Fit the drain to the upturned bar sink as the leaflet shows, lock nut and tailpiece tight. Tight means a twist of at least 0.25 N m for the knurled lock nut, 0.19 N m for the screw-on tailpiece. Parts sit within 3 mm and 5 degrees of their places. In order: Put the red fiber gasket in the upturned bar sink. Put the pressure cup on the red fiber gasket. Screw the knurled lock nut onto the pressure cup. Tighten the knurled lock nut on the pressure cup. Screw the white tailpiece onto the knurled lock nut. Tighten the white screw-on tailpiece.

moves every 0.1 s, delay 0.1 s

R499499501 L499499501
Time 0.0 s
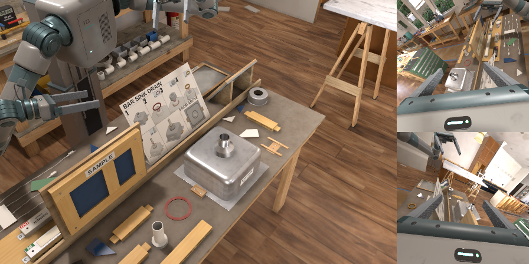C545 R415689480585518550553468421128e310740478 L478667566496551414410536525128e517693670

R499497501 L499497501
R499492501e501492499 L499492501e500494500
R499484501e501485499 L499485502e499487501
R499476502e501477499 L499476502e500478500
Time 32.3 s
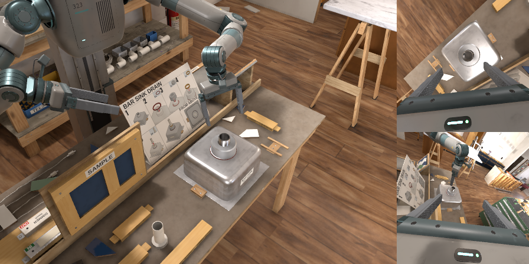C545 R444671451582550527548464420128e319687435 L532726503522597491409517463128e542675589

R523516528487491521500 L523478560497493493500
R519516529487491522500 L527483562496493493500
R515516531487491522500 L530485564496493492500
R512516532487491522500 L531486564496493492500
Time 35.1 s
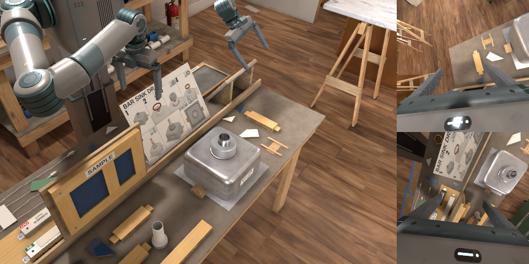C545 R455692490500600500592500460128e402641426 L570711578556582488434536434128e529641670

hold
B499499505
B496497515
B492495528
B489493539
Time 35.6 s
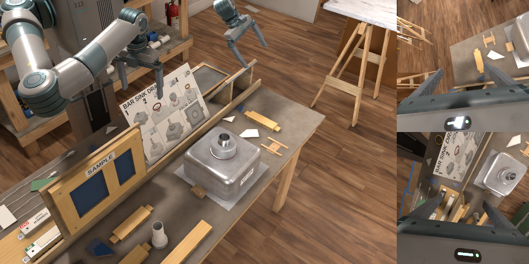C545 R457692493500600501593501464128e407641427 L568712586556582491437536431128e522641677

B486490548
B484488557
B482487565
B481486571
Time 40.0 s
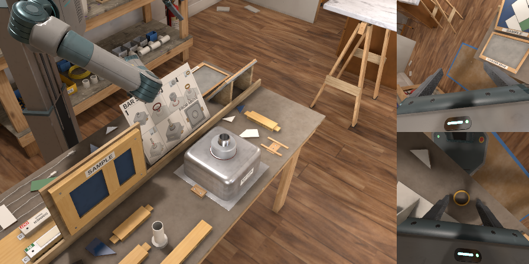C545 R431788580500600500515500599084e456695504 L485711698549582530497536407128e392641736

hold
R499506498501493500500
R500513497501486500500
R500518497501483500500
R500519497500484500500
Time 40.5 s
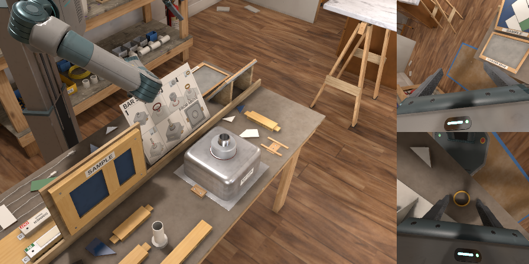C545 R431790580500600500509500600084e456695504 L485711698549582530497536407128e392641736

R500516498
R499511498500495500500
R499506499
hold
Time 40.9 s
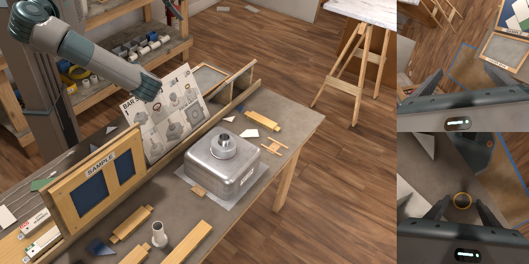C545 R432795580500600500495500600084e456695505 L485711698549582530497536407128e392641736

hold
hold
R499499499500500500460
R499499499500500500460
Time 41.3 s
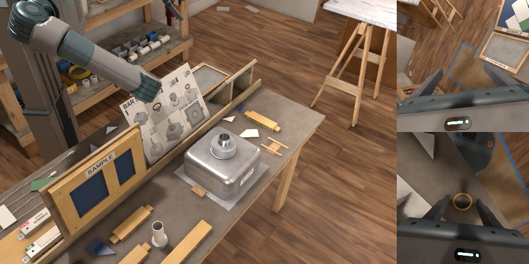C545 R432796580500600500495500600084e456696505 L485711698549582530497536407128e392641736

R499499499500500500460
R499499499500500500490
R499497499500500500490
R499488499500499500490
R499477499
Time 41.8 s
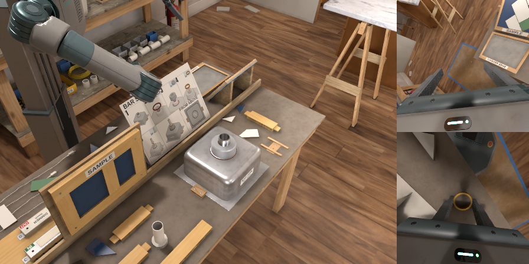C545 R432796579500600500494500600057e456695505 L485711698549582530497536407128e392641736

R500467499
R499463499
R500468499
R499476499
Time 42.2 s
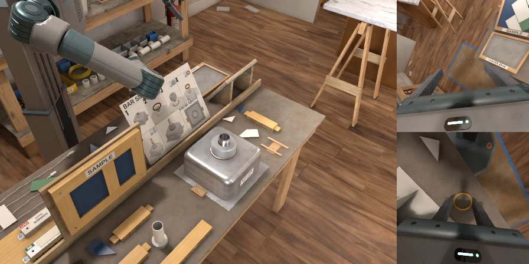C545 R432787580500600500494500600057e459691504 L485711698549582530497536407128e392641736

R499486499
hold
hold
hold
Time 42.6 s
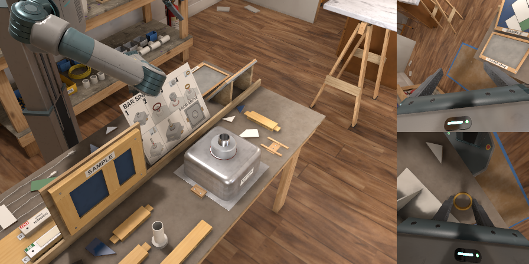C545 R432781579499600500494500600057e460687504 L485711698549582530497536407128e392641736

hold
R503487497500501499500
R506473495500502499500
R510458492500503500500
R512448491500504500500
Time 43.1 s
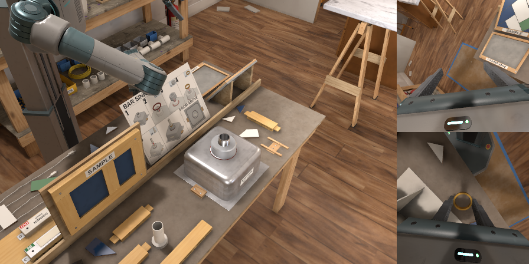C545 R433778579500600500495500600057e461685503 L485711698549582530497536407128e392641736

R515439489500504500500
R516434488500505500500
R517431487500505500500
R517430488500505500500
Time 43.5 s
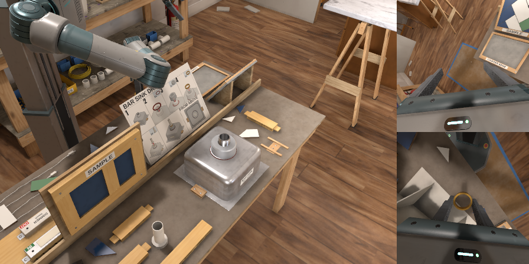C545 R438759576500600500499500600057e466673498 L485711698549582530497536407128e392641736

R517429487500505500500
R517430487500505500500
R520434483499505500500
R523439479499505500500
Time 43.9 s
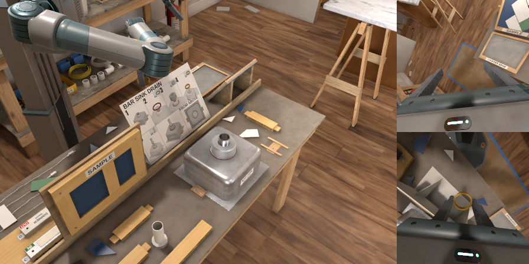C545 R444736572500600501505499600057e470657492 L485711698549582530497536407128e392641737

R529447472500505500500e495457465
R534456466500505500500e491462458
R540468460500505500500
R543480455500505500500
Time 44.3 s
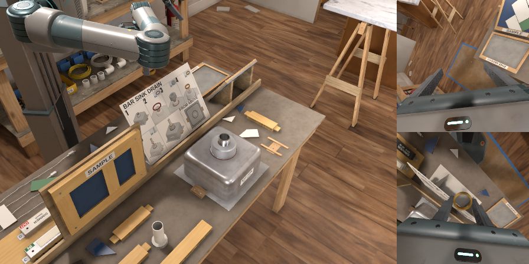C545 R453718564500600500511500599057e469642481 L485711698549582530497536407128e392641736

R547492453500505500500
R548502451500505500500
R548512451500505499500
R548518451499505499500
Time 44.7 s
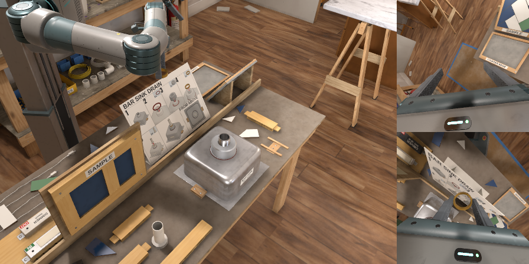C545 R468714549500600501517499599057e463638465 L485711698549582530497536407128e392641736

R549523451499505499500
R549524451499505499500e485510476
R549525451500505499500e486510479
R549524451500505499500e488509483
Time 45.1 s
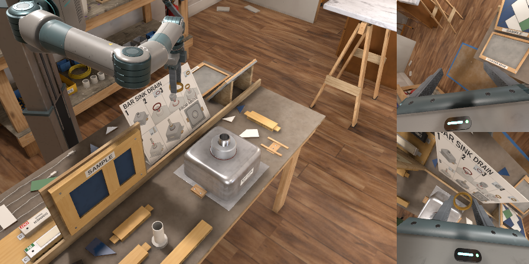C545 R485721534499600500522500597057e457642454 L485711698549582530497536407128e392641737

R549524451500505499500
R549524451500505499500
R549523451500505499500
R550521451500505499500
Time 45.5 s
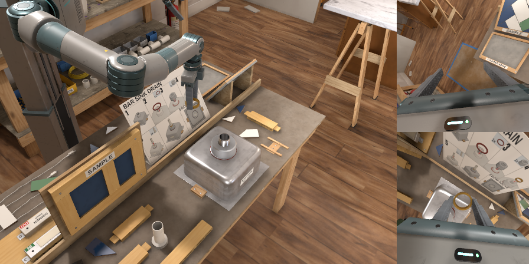C545 R503730516499600501528500596057e453646449 L485711698549582530497536407128e392641737

R550518452499505499500
R550516453499505498500
R546514457499505498500
R540513463
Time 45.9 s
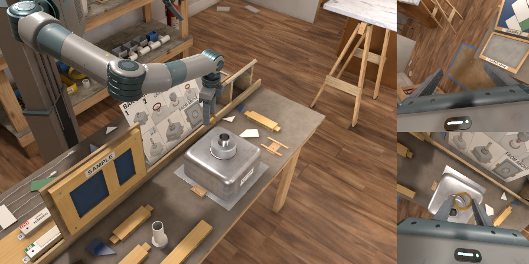C545 R518736502499600500533500594057e453649450 L485711698549582530497536407128e392641737

R530513472500503499500
R521513480
R512512489
R505509495
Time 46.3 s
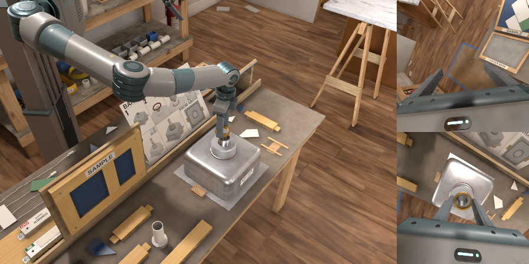C545 R530741491500600500537500593057e455652454 L485711698549582530497536407128e392641737

R501506498
hold
hold
hold
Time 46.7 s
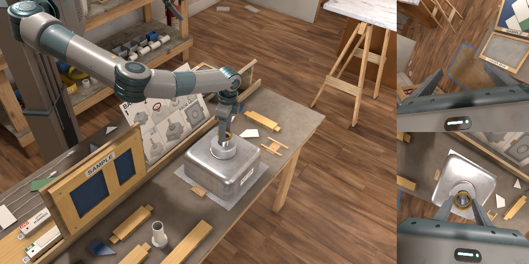C545 R531743490500600500537500593057e456654455 L485711698549582530497536407128e392641737

hold
R498501500
R498502501500501500500
R498504501
R498505501
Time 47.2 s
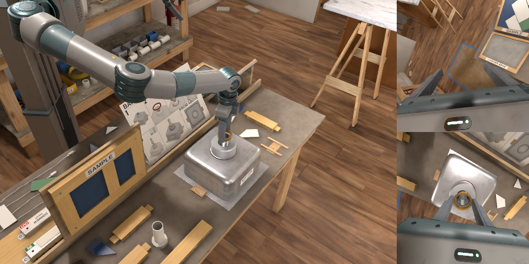C545 R531744490500600500538500593057e456654455 L485711698549582530497536407128e392641737

R498505500
R499504499
R499502499
hold
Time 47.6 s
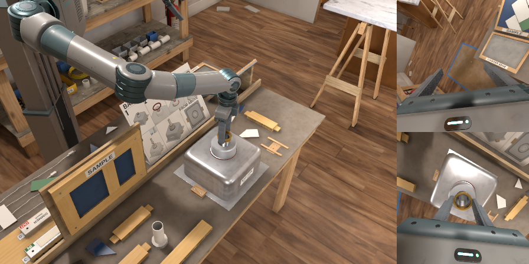C545 R531746490500600500538500593057e456655456 L485711698549582530497536407128e392641737

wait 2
R499502499
R499505499
R498507499
R498507499
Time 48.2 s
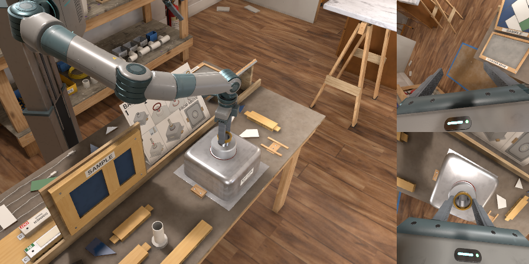C545 R531747490500600500538500593057e456656456 L485711698549582530497536407128e392641737

R498507499
R499507499500502500500
R499505499500511500500
R499502500500523500500
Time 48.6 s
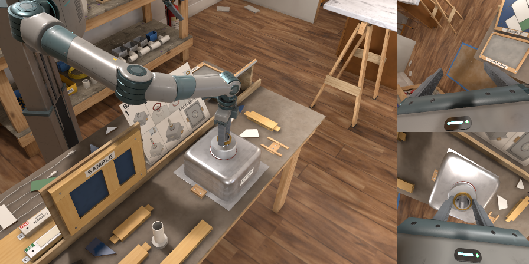C545 R531750490500600500538500592057e456657457 L485711698549582530497536407128e392641737

R499501500500540500500
R499501499500553500500
R499501499500562500500
R499501499500566500500e503500504
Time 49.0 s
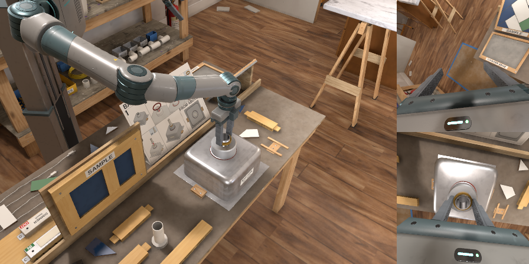C545 R531750490500600500569500572057e456658457 L485711698549582530497536407128e392641737

R499501499500568500500
R498501499500568500500
R498501499500569500500
R498501499500569500500
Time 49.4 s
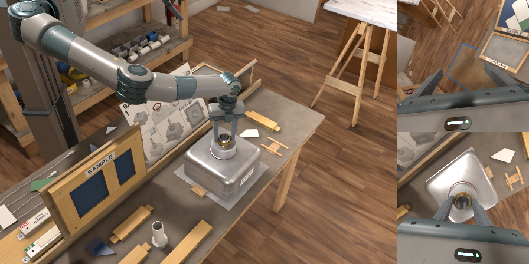C545 R531750491500600500600500505057e457658457 L485711698549582530497536407128e392641737

R498501499500568500500
R498501499500568500500
R497501499500568500500
R497501499500569500500
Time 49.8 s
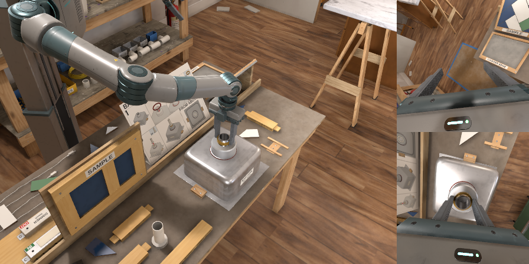C545 R532750490500600500575500433057e456658457 L485711698549582530497536407128e392641737

R497501499500569500500
R497501500500568500500
R497501500500568500500
R497501500500568500500
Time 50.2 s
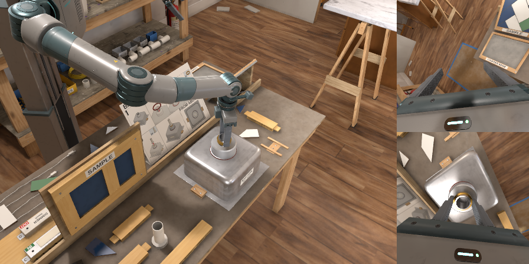C545 R532750490500600500506500400057e456659457 L485711698549582530497536407128e392641737

R497501500500569500500
R497501500500569500500
R497501500500568500500e502502504
R497501501501568500500
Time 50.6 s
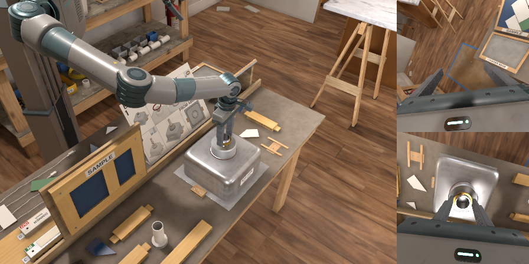C545 R532750490500600500434500425057e456660457 L485711698549582530497536407128e392641737

R497501501501568500500
R497501501501568500500
R497501501501568500500
R498501501501567500500
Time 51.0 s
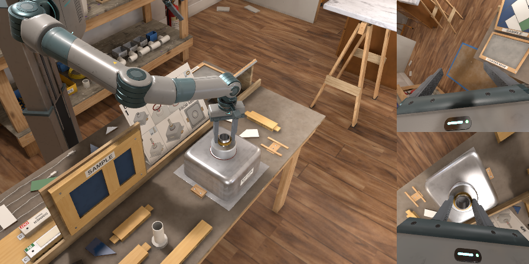C545 R531750490500600500400500502057e455661457 L485711698549582530497536407128e392641737

R498501501501558500500
R498501501500546500500
R498501501500529500500
hold
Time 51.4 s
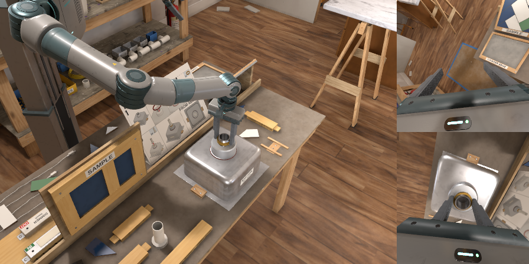C545 R531750490500600500417500556057e455661457 L485711698549582530497536407128e392641737

hold
hold
hold
hold
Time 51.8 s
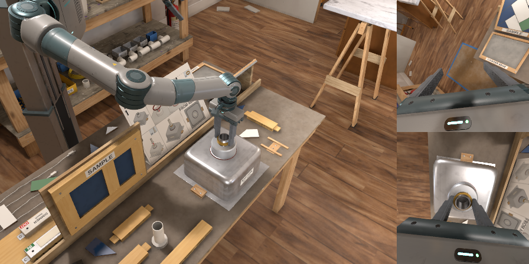C545 R531750490500600500425500566057e455662457 L485711698549582530497536407128e392641737

R499501501500489500512
R499501501500476500500
R499500500500459500500
R499499499501446500500
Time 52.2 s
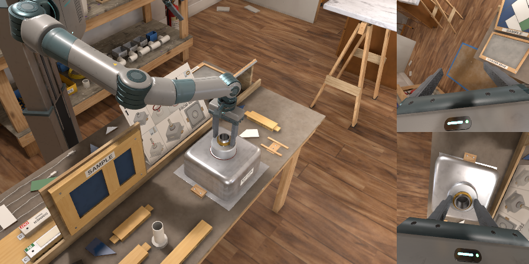C545 R531751491500600500416500554069e455662457 L485711698549582530497536407128e392641737

R498498499501437500500
R498499499500433500500e502494502
R499499499500432499500
R499499499500431500500
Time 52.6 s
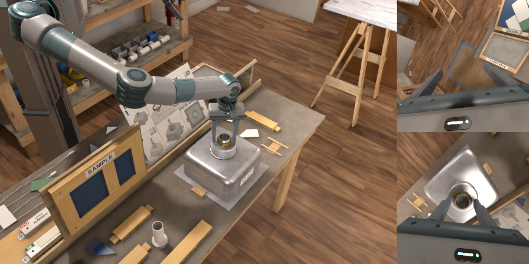C545 R531751490500600500401500487069e456661457 L485711698549582530497536407128e392641737

R499499499500431500500
R499499499500431500500
R499499499500432500500
R499499499501432500500
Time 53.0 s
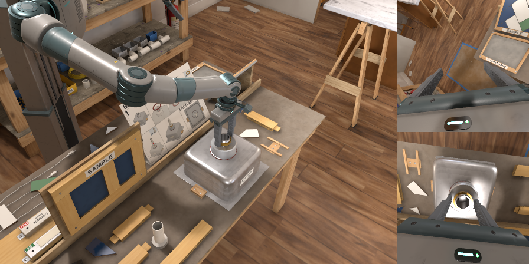C545 R531751490500600500440500420069e456660457 L485711698549582530497536407128e392641737

R499498500501432500500
R498498500500431500500
R498499499500431500500
R499499499500431500500
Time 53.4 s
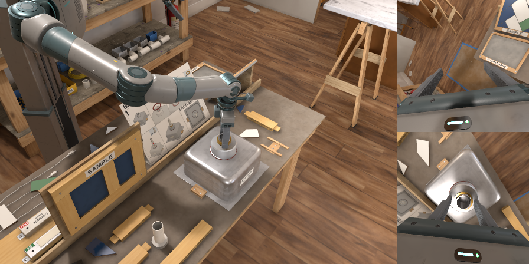C545 R531751491500600500513500401069e456659457 L485711698549582530497536407128e392641737

R499499499500432500500
R499499499500432500500
R499499499500431500500
R499499499500431500500
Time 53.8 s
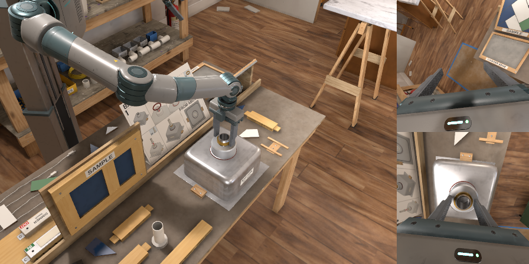C545 R531751490500600500579500439069e456659457 L485711698549582530497536407128e392641737

R498499499500431500500
R498499499500432500500
R498499499500432500500
R499499499500432501500
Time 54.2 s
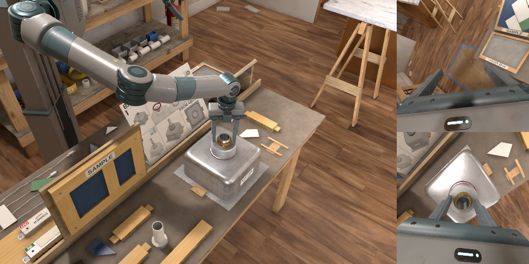C545 R531751490500600500599500513069e456658457 L485711698549582530497536407128e392641737

R499499499500431501500
R499499499500431500500
R499499499500431500500
R498499499500433500500
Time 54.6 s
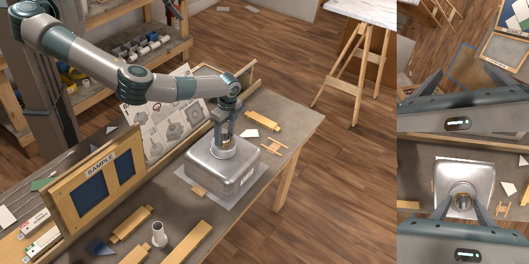C545 R531751490500600500561500579069e456658457 L485711698549582530497536407128e392641737

R498499499500442500500
R498499500500455500500
R499499499500472500500
R499499499500486500500
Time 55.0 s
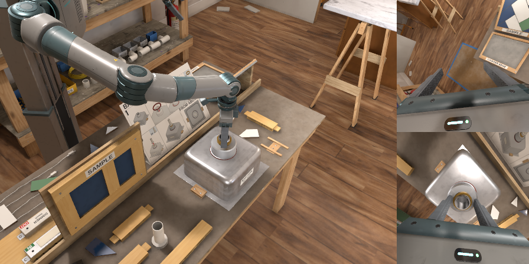C545 R531751490500600500499500600069e456658457 L485711698549582530497536407128e392641737

hold
hold
hold
hold
R499499499500511500460e504498505
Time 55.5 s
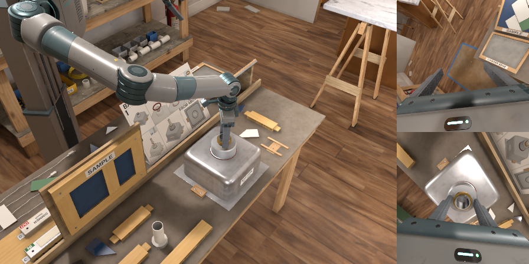C545 R531751490500600500495500600069e456658457 L485711698549582530497536407128e392641737

R499499499500523500460
R499499499500541500460
R499499500500554500490
R499499500500563500490
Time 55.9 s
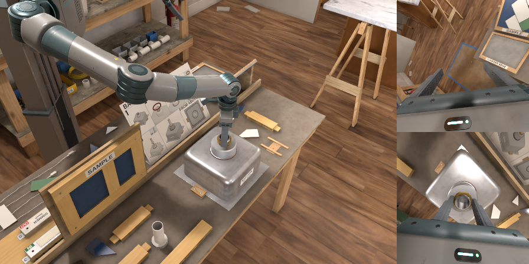C545 R531751490500600500517500599057e457657457 L485711698549582530497536407128e392641737

R498499500500566499490
R498499500500568499500
R498499500500568499500
R498499500501568500500
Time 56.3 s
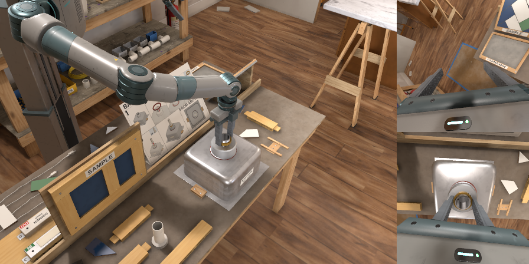C545 R531751490500600499578500562057e456658457 L485711698549582530497536407128e392641737

R498499500501568500500
R498499500501568500500
R498499500500568499500
R498499500500569499500
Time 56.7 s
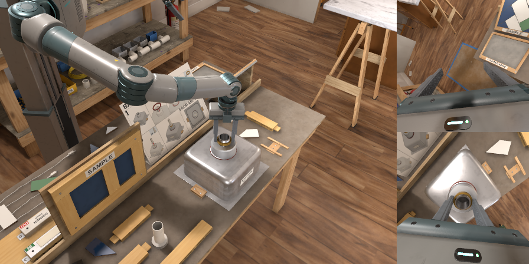C545 R531751490500600500599500490057e456659457 L485711698549582530497536407128e392641737

R498499500500569499500e501500502
R498499500500569499500
R498499500500568499500
R498499500500568500500
